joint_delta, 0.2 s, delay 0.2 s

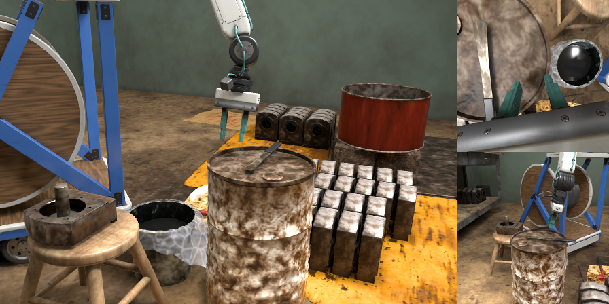R joints 56 80 74 -31 29 97, 551 -605 464, -20 -14 -97, -81 59 8, 40. Camera 68 -1653 807, 39 86 -32, 91 -41 2

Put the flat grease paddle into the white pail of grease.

R419552371489590641500
